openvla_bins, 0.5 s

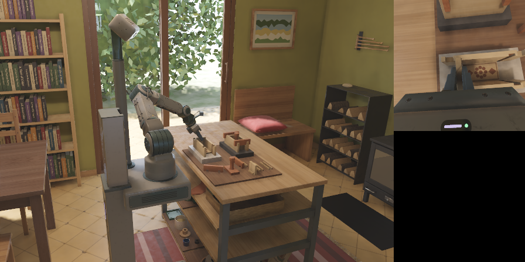R 27 47 2202, 48 75 45, 36 30 -88, 11. Base. Camera 863, 1 -95 -32

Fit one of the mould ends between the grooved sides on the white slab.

128 135 130 128 128 128 0 128 128 128
